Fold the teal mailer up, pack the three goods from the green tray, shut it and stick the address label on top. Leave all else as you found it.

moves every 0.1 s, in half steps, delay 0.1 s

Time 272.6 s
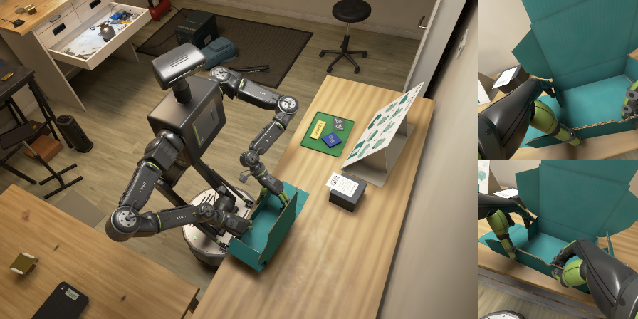C553 R472804398525589537586497449000t515539623i525554625m508552625r490543556l478542551e383721362 L499805418497594467410512541096t526517621i520381618m506408625r490462558l478462554e521755508

Rt499494500i501507500m499508500r500500501l500500501
Rt499479500i500519499m500519499r500498504l501498503
Rt500470501i500527500m499528500r500499504l501497504
Rt501464500i500533500m499530501r500498506l500499504
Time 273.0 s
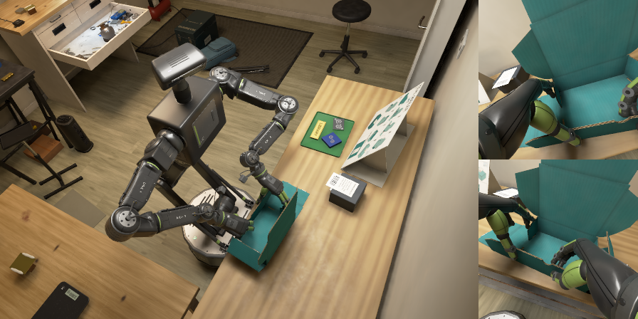C553 R472804398525589537586497449026t514526624i526567625m507566625r490542558l478541553e383721362 L499805418497594467410512541096t526517621i520381618m506408625r490462558l478462554e521755508

Rt501475500i498523500m499527500l500499502
Ri498515500m500517500r500500504l500500502
Rr500500502
Rr500500502l500500502
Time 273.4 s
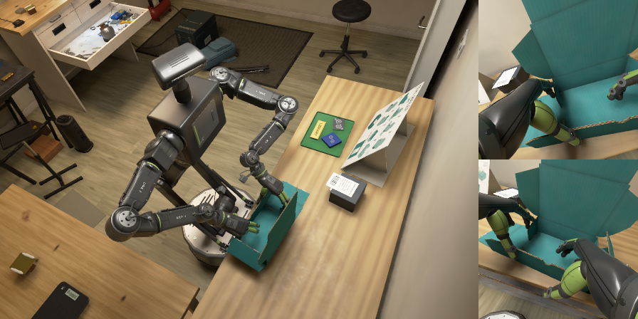C553 R472804398525589537586497450087t515496624i524598625m506597625r490541564l478540556e383721362 L499805418497594467410512541096t526517621i520381618m506408625r490462558l478462554e521755508

Rr500500502
Rr500500502l500500502
Rl501500501
Rl501500501
R500496502
R498486502502500504500
